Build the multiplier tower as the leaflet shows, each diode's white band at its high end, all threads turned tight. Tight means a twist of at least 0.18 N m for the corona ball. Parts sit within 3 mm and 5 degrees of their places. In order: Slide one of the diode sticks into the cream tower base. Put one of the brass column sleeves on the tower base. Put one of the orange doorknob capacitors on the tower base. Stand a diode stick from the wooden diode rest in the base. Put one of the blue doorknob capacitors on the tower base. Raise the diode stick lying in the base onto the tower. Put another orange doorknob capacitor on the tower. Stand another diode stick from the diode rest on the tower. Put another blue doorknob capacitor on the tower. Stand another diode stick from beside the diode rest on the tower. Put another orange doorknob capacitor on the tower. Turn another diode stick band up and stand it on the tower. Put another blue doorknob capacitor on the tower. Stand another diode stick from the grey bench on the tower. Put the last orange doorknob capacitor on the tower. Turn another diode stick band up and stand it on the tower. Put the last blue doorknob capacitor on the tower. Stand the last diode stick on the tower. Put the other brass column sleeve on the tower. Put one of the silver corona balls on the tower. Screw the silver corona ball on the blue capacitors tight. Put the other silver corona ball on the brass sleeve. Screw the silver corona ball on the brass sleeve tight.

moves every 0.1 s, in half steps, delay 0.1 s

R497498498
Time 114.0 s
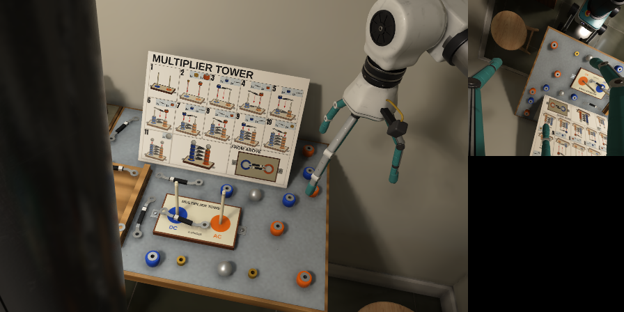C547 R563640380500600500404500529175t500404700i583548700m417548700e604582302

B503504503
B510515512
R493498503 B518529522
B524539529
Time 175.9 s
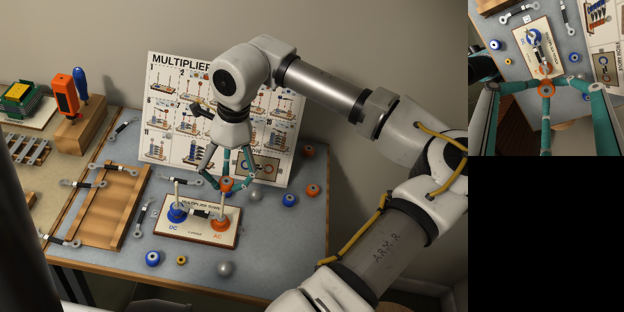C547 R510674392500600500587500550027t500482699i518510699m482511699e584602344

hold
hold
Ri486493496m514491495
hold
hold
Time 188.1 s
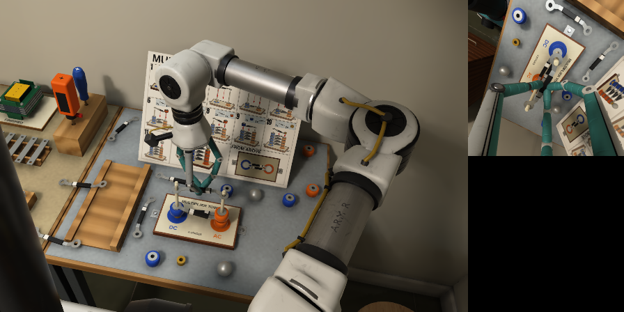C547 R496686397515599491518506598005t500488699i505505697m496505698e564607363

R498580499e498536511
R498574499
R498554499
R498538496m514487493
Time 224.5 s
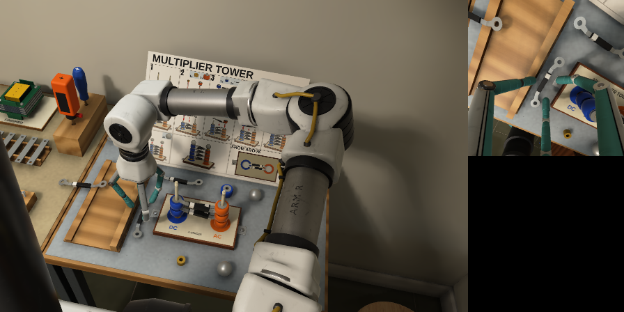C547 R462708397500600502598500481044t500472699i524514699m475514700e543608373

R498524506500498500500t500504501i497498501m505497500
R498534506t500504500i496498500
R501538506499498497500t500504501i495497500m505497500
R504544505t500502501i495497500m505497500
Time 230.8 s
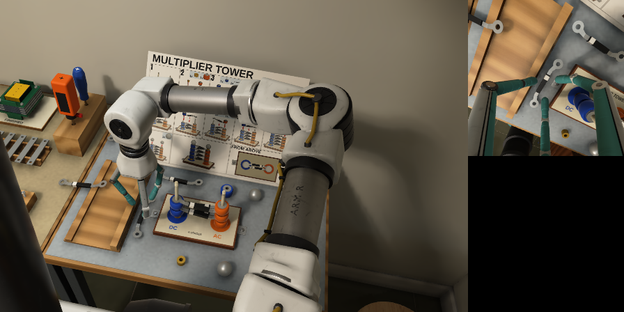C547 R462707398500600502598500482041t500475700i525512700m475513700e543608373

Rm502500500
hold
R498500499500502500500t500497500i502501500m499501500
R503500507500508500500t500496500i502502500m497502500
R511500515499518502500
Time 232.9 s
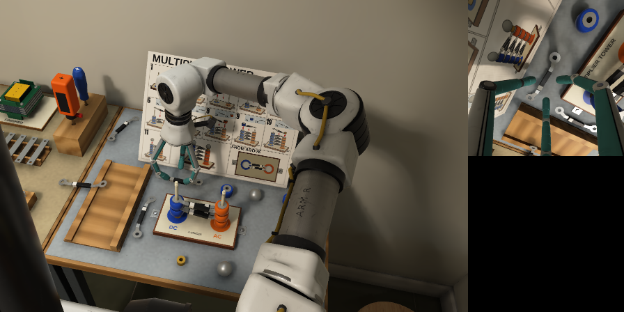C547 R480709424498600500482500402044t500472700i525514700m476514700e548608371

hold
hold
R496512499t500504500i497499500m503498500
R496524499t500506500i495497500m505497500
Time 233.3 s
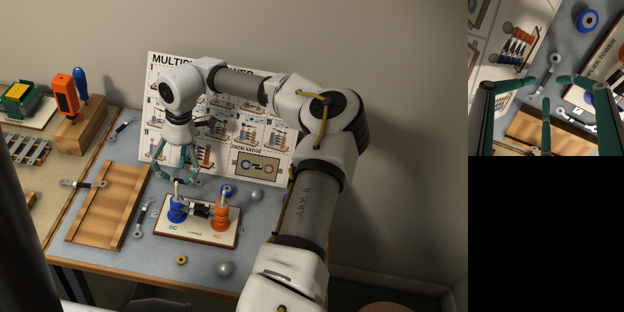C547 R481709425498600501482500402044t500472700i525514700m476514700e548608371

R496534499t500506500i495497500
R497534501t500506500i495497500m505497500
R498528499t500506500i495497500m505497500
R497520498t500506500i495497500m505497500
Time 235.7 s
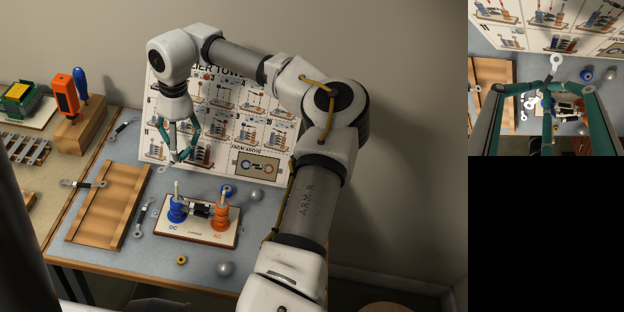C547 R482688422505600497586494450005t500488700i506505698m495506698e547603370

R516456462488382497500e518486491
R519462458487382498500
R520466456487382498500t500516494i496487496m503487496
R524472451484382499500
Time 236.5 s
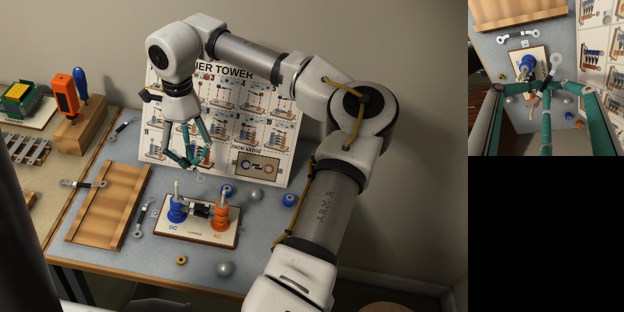C547 R490678408513599494570495571006t500487700i506505698m495505698e555601366

R531486437483404500500t500521492e542502478
R527488446486426500500i494484495m505485495
R519490458490448500500
R510494475493470500500
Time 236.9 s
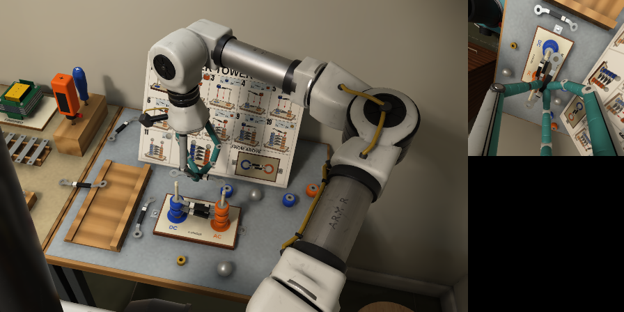C547 R495676399516599493527503596005t500487700i506504698m495505698e561601363

R503500488
hold
hold
hold
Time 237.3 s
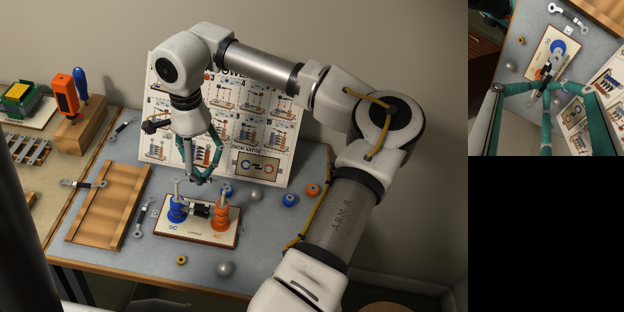C547 R496676397516598492517505598005t500487700i506504698m495505698e563601362

hold
R498502499501502503500
R500504500501504506500
R500506500
R500508500
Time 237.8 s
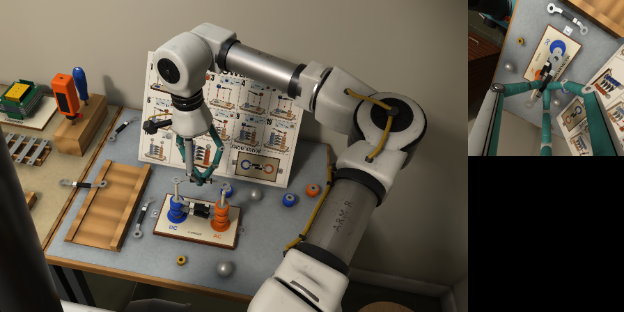C547 R496677397515599492518505598005t500487700i506504698m495505698e564602361

R497512501
R497512498
R497512498
R497510498
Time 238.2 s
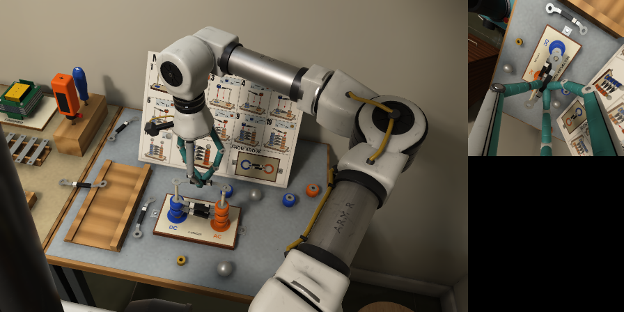C547 R496679397514599492519505598005t500487700i506504698m495505698e565603361

R498508499
hold
R498500499
hold
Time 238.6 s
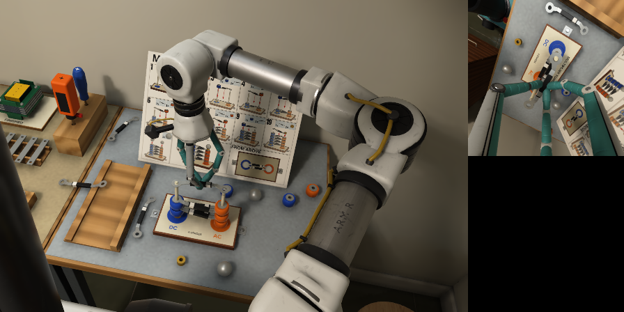C547 R496680397514599492519505598005t500487700i506504698m495505698e565604362

hold
R497504498
R497510498
R497514498
R498514499t500522491i494485495m505485496
R498510499
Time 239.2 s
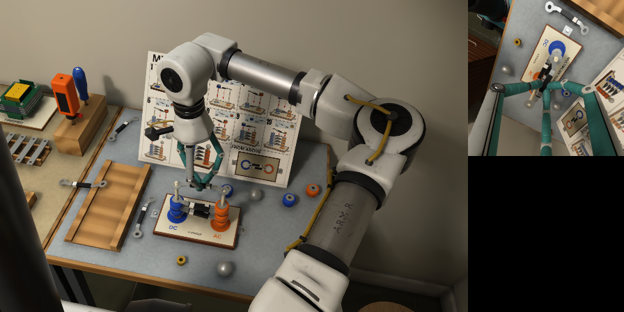C547 R496682397514599492519505598005t500487700i506504698m495505698e565604362

hold
hold
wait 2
R497500498
R497502498
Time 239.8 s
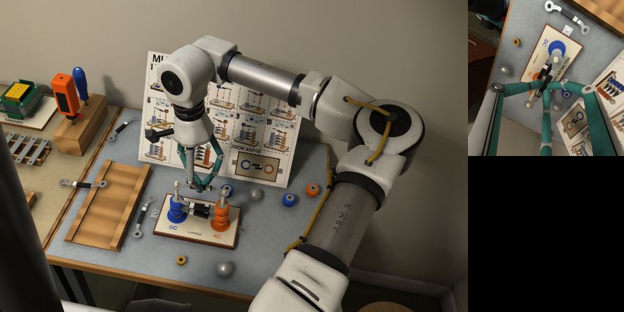C547 R496683397514599492519505598005t500487699i506504698m495505698e565605362

R497510498
R498514499
R498512499
R498506499
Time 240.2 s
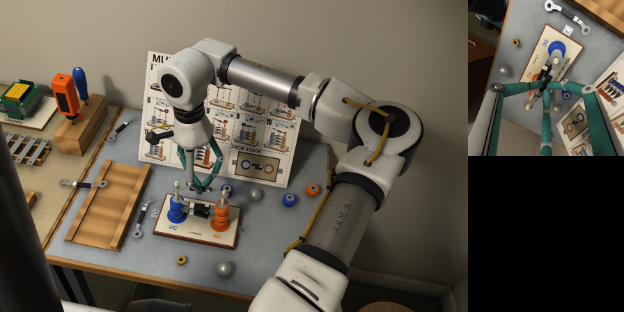C547 R496685397514599492519505598005t500487699i506504698m495505698e565606362

hold
hold
hold
R498524499
R498546499
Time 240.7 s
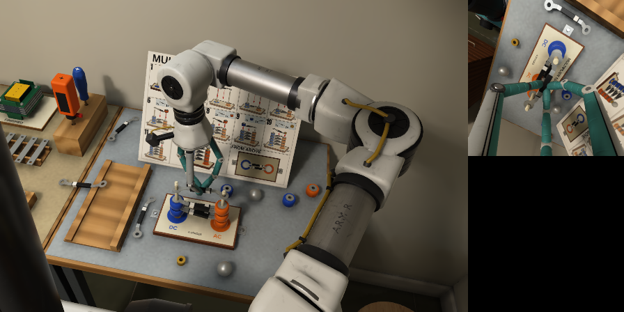C547 R496686397514599492519505598005t500487699i506504698m495505698e565607362

R499552497e505524503
R497540498e503516502
R497524498
R498514496
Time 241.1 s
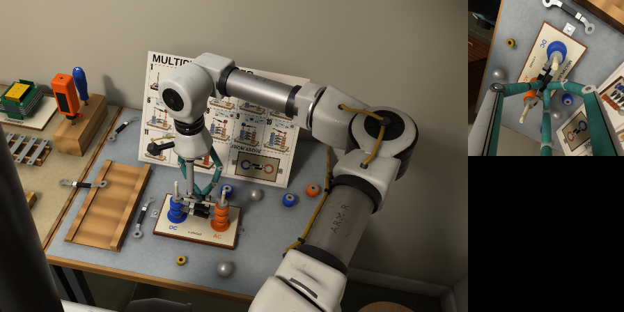C547 R497693397514599492519505598005t500487699i506504698m495505698e565610363

hold
hold
R497500498
hold
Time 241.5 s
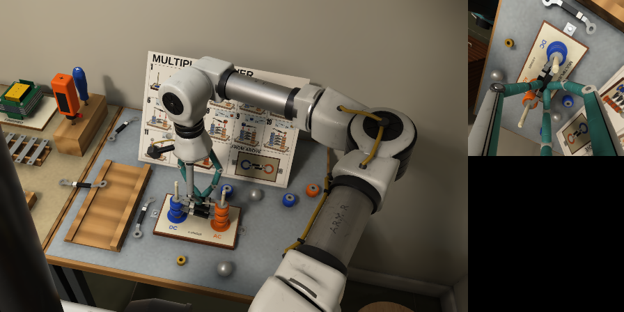C547 R497695397514599492519505598005t500487699i506504698m495505698e565610363

hold
R498498499
Rt500517494i494491497m505491497
Rt500506498i498496499m501496499
R498500499t500499500i501500500m499500500
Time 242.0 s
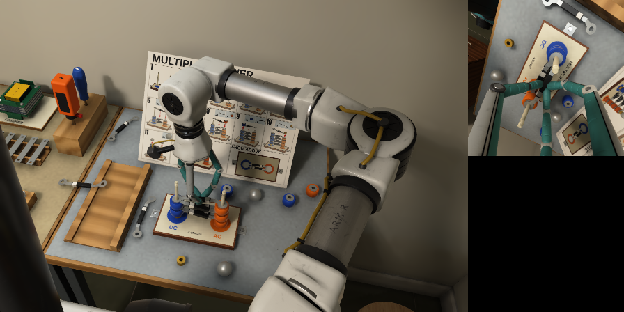C547 R496695397514599492519505598005t500487699i506505698m495505698e565610363

Rt500499500i501500500
R497496498t500499500i502500500m498500500
R497484498t500498500i503501500m497501500
R497468498500502500500t500495499i507503500m492504500
R498438499502512501500t500489500i513506501m486506501
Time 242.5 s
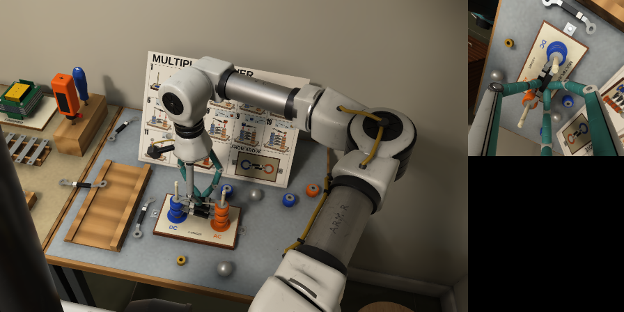C547 R496695397514599492519505598011t500484700i508506698m493506698e565610363

R504410501504524501500t500486500i515508501m484508501
R525392505507544500500t500484501i516509501m484508501
R551394511510562500500t500489500i512507500m488506500e542450453
R581430519513578499500t500495500
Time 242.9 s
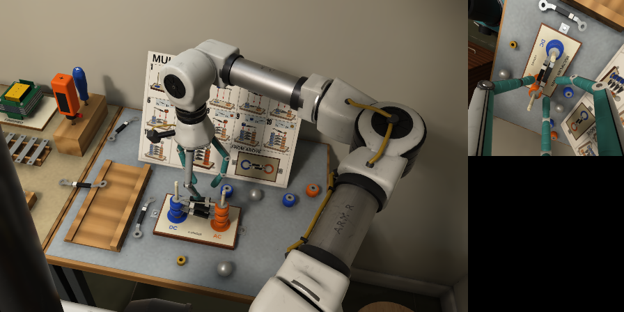C547 R497683398512599492530504595048t500468700i525515700m475515699e566605361

R604474525514586500500
R616514529513592502500
R618536530513596502500
R616548529511598502500e568530443
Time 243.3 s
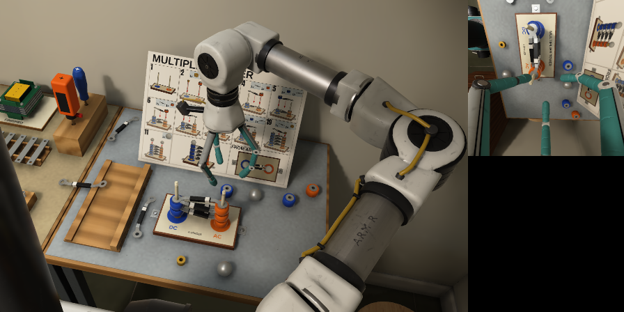C547 R512676402509599495569498573062t500463700i532519699m468518699e577602352

R615552527511598502500
R615554527511598502500
R615556527509596501500
R615562527508594503500
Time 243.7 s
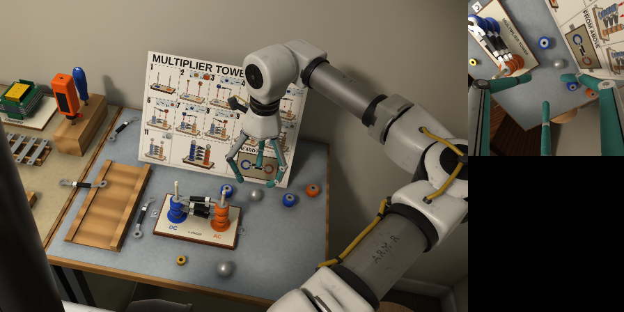C547 R531684407505600497596496526062t500463700i532519699m468518699e587607343

R609570528507590505500
R595582524505578503500e529542471
R575586518505564503500e522538479
R546574510504546501500
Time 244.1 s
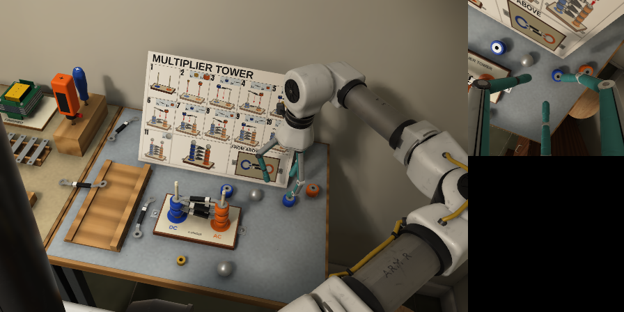C547 R548695411501600498597499476062t500463700i532519699m468518699e593613337

R524556504503530499500
R509532501503516499500
hold
R498504499
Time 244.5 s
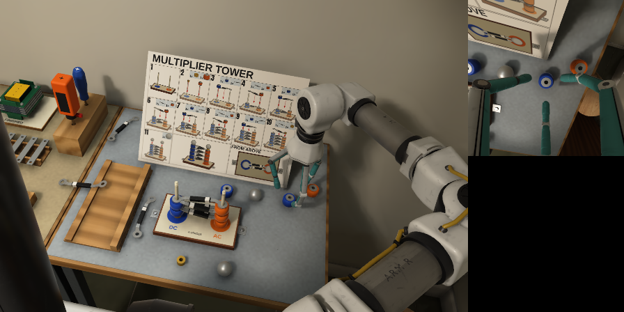C547 R555706413500600500590500456062t500463700i532519699m468518699e595617335

R497500498
R497498498500500500500
R497498498
R497500498t500503500i498499500m502499500
R497510498t500505500i496497500m504498500
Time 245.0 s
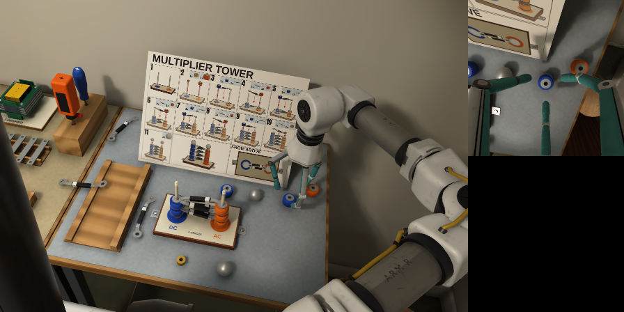C547 R555707413500600500589500455062t500463700i532519699m468518699e595618335

R496522499t500505500
R497530501t500505500i496497500m504498500
R497532501t500505500i496498500m504498500
R498526499t500505500i496498500m504498500
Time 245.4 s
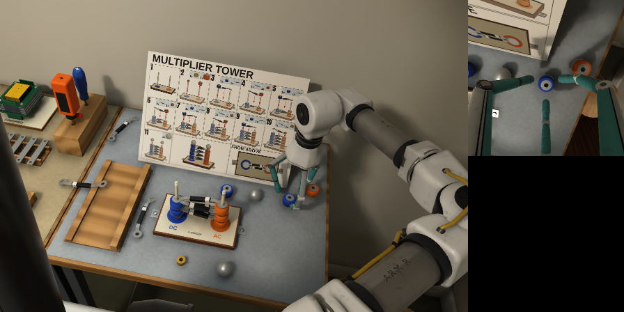C547 R555710413500600500589500455051t500469700i528516699m472516699e595619336

R498520496t500505500i496498500m504498500
Rt500505500i496498500m504498500
Rt500505500i496498500m504498500
Rt500505500i496498500m504498500
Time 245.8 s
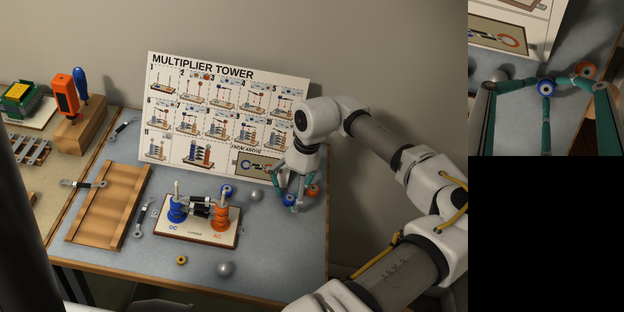C547 R555714413500600500590500455039t500476700i523513699m477513699e595621336

Rt500505500i496498500m504498500
Rt500501500i496498500m504498500
R498498499i500499500m504497500
R498496499t500505499i496497499m504497499
R496484499t500510497i490494497m508495497
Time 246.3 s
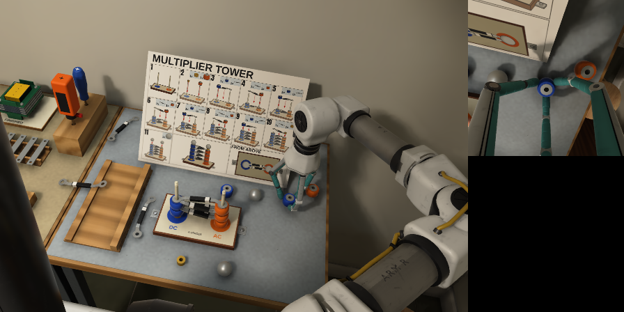C547 R555714413500600500589500455030t500479700i520511700m482511700e595621336

R489468498500502500500m508495497
R464444492500514500500
R434428484500528500500m509494497
R400420476500548500500i489492496m510493496e479456520
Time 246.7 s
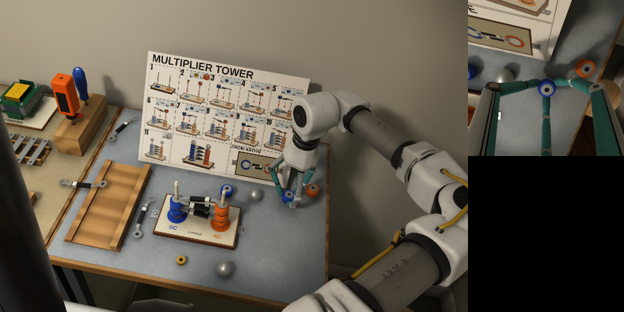C547 R552709413500600500588500452028t500482699i518512700m482511699e595619336

R379420471500566500500t500509497i488491495m511492496
R369422469498580499500t500511497i487491495m512492496
R367426467498590499500
R367428467500596500500
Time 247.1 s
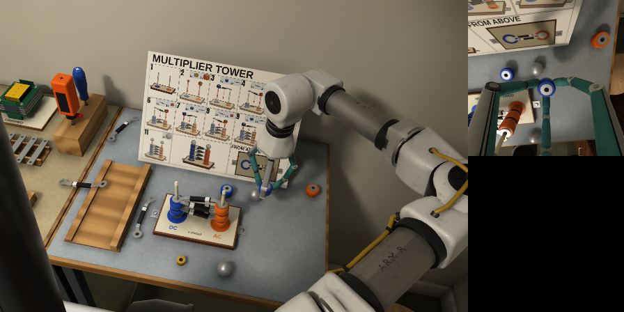C547 R534697409500600500565500424028t500481699i518511699m482511699e591612340

R369430469500598500500e447448542
R369430469500600500500e443444541
R369430469500598500500e436440541
R367430467499596502500e429442541
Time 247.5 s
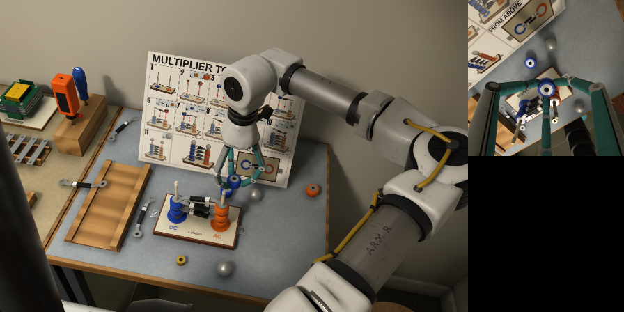C547 R513686404500600500517500401028t500481699i518511699m482511699e582603347

R367430467499592502500
R370434467500582500500
R379446468500570500500
R409474477500552500500
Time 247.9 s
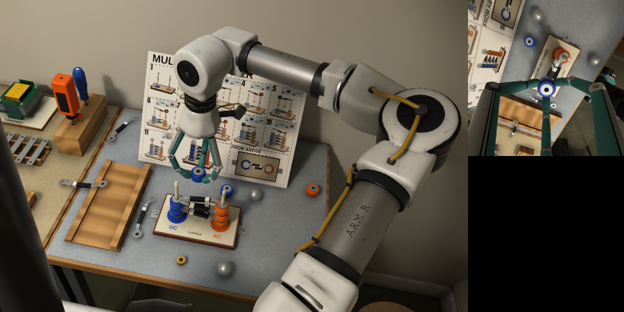C547 R492675399501600500469500405028t500481699i518511699m482511699e569593354

R442500485499534502500
R471514492499518502500
R488514497
hold
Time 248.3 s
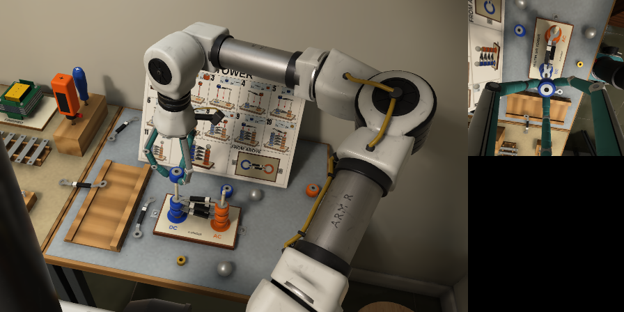C547 R483675397500600500451500413028t500481699i518511699m482511699e561589357

hold
hold
hold
R498504499
R498510499
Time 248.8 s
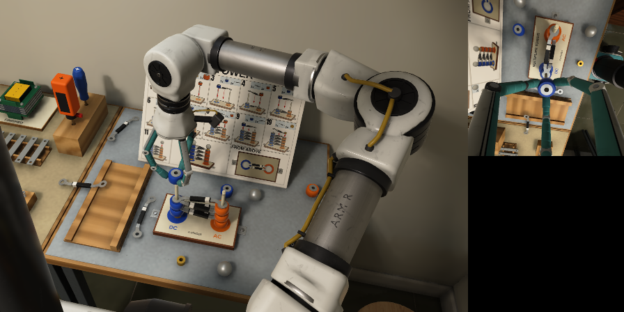C547 R482675397500600500451500413028t500481699i518511699m482511699e561590358

R498514499
R497518498
R497528498
R497540498
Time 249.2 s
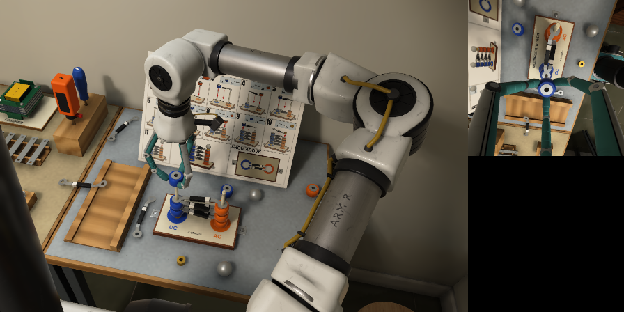C547 R482678397500600500451500413028t500481699i518511699m482511699e561591358

R498560499501500498500i488490495m512492495e499522512
R498572499
R497564498
R498548496
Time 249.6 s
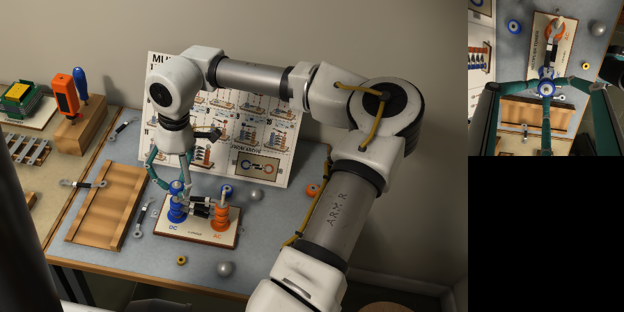C547 R482688397500600500451500413027t500481699i518510699m483511699e561594360

R499528497
R498516499
R498508499
hold
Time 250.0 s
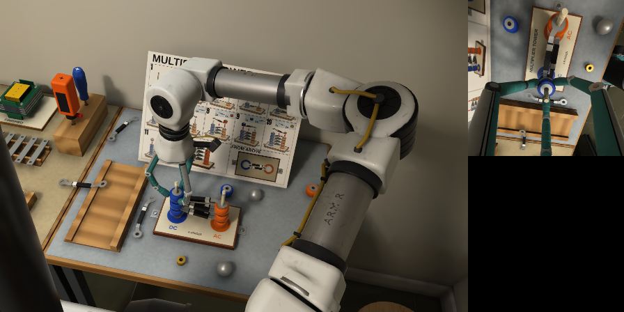C547 R482693397500600500451500413027t500481699i518510699m483511699e560597362

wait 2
Rt500506498i493496498m506496498
R498500499t500501500i500500501m500500501
Rt500499500i501500500m499500500
R497496498t500498500i501500500m499501500
R497484498t500498499i502501499m499501499
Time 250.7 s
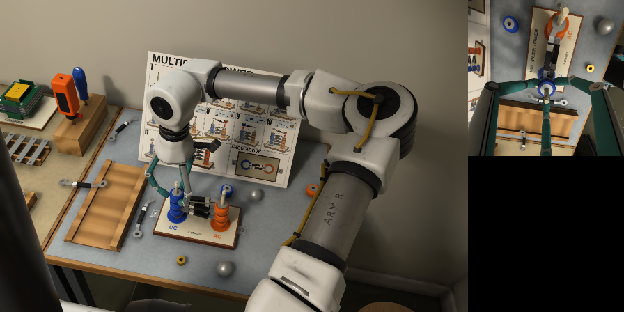C547 R482693397500600500451500413031t500479700i520511700m481511699e560597362

R492466497500504500500t500497500i502501500m498501500
R469450496500524500500t500493500i506503500m494503500
R441446494500550500500i504502500
R414470492500578500500t500496500i503502500
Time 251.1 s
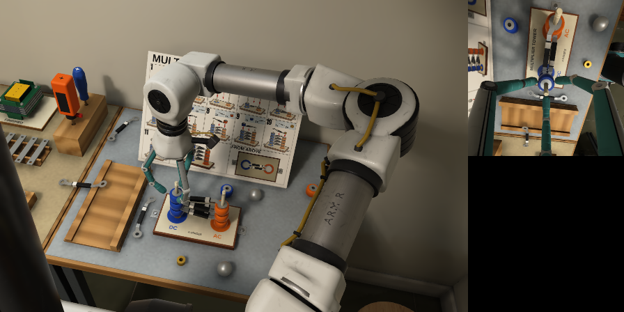C547 R480688397500600500445500416041t500473699i524513699m477514699e560595361

R402506491500600500500e413472528
R409544491500612500500
R424572491500618500500
R444592493502614501500
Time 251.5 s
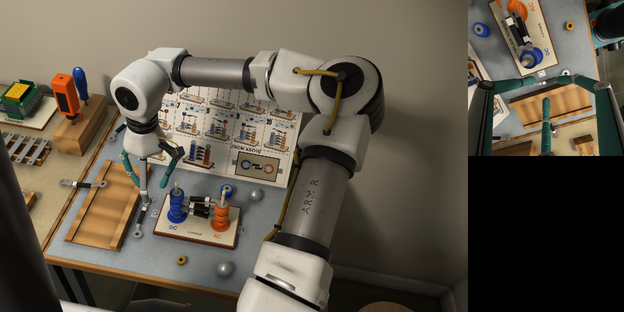C547 R466690395501600500410500456045t500471699i525515699m475515699e547590365

R463598494502602501500
R479586495502578501500
R489566498502554501500
R494540498
